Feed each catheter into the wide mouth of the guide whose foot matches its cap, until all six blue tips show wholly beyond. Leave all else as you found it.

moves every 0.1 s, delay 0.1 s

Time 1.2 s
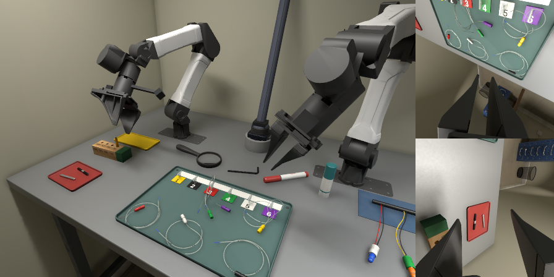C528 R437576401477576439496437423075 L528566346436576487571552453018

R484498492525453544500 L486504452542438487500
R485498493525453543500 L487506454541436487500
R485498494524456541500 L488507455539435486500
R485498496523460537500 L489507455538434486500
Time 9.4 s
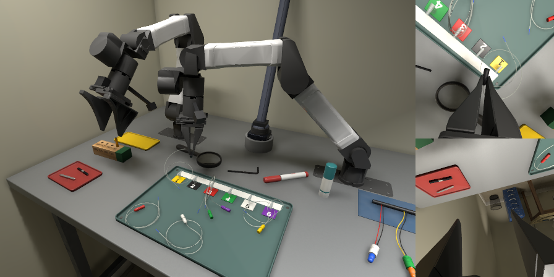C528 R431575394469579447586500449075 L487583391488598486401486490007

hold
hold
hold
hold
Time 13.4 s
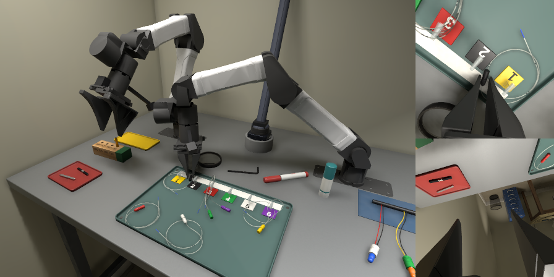C528 R431575394469579447586500449075 L486604392497599487400496493013

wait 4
L499487496500500502500
L498458493499500506500
L500438493500497509500
L503424493501493511500
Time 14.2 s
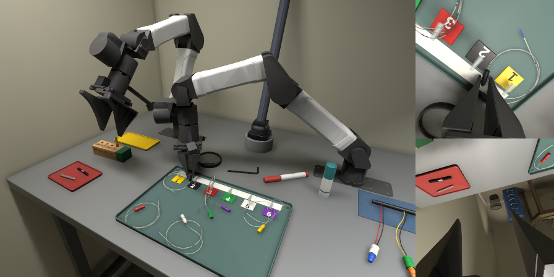C528 R431575394469579447586500449075 L486603392497599487400496493013

L507425489504482516500
L515440483507470518500
L525463473510457518500
L532485465513447517500
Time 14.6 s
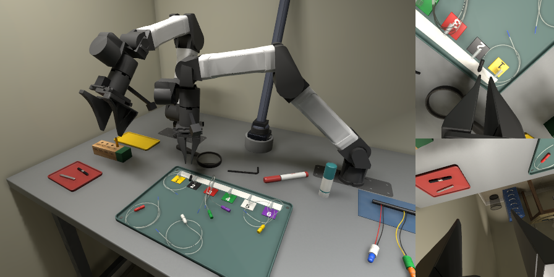C528 R431575394469579447586500449075 L485587391487598488402486485013

L529497462515440519500
L523499463516437523500
L519494464516435528500
L517490465516435531505
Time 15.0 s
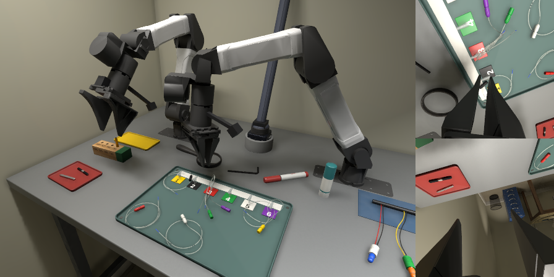C528 R431575394469579447586500449075 L498586379484598489422481440013

L517487464516435532500
L517488463517435533500
L518490462518436533500
L520491461518436533500
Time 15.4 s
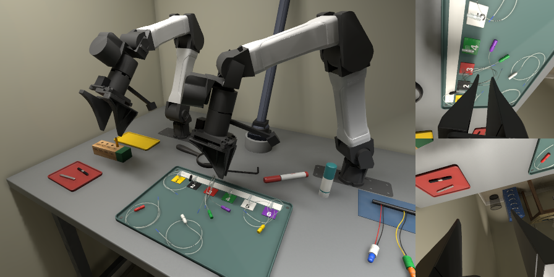C528 R431575394469579447586500449075 L508585366471594486474478406018

L521491461518437534500
L520490461518439535500
L519490462517442535500
L517492464516447534500
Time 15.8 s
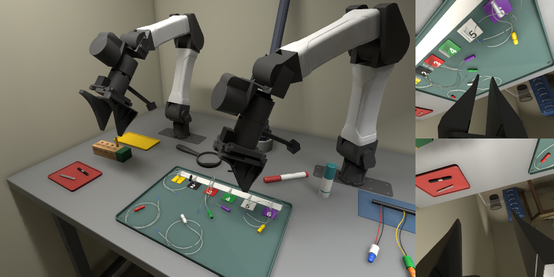C528 R431575394469579447586500449075 L519586354459588477535492407018

L511504469514455531500
L506518476511465526500
L499530485509477519500
L494535492506486512500
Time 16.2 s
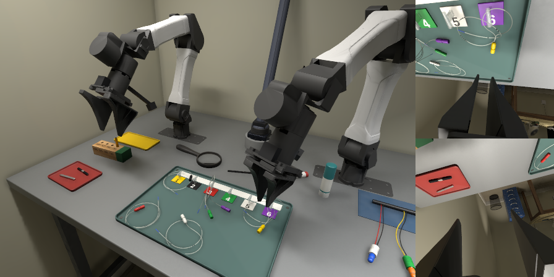C528 R431575394469579447586500449075 L527588344453581466573515433018

L489524495
hold
L490508496501498505500
hold
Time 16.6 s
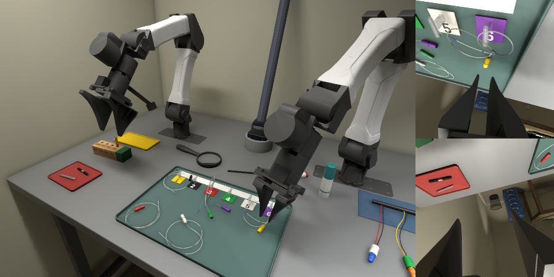C528 R431575394469579447586500449075 L528596342451580464579523443018

L496505499
hold
L498508500
L498515500501502501500
L498523501500504501500
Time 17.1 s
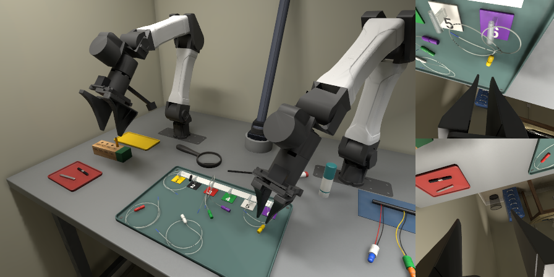C528 R431575394469579447586500449075 L526596342449578464578524443018

L498528503499505501500
L499528504
L497521503499504501500
hold
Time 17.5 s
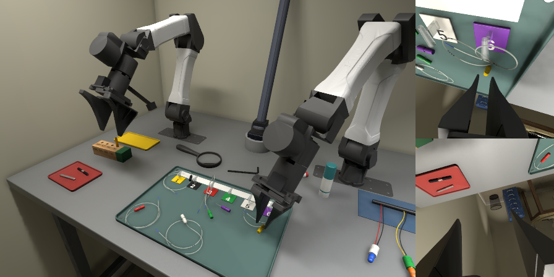C528 R431575394469579447586500449075 L527601342449579465577524441018

hold
hold
L495505499499502502497
L495505499499502502496
L495506500500502502497
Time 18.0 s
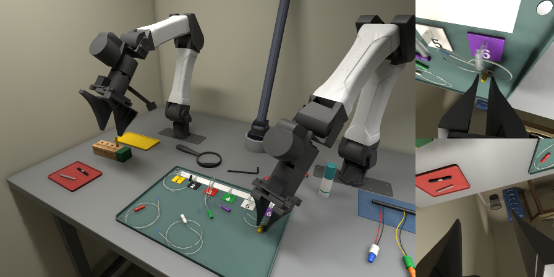C528 R431574394469579447586500449075 L527603343449578465577523440015

hold
L498507502501502500497
hold
L499507503501502500497
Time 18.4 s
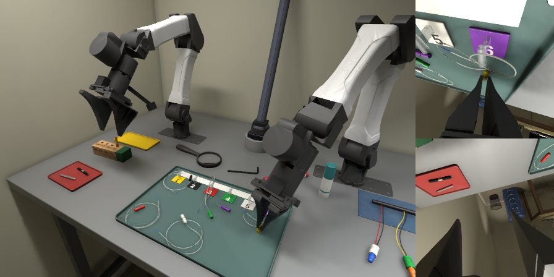C528 R431574394469579447586500449075 L526602342447577464576524440008

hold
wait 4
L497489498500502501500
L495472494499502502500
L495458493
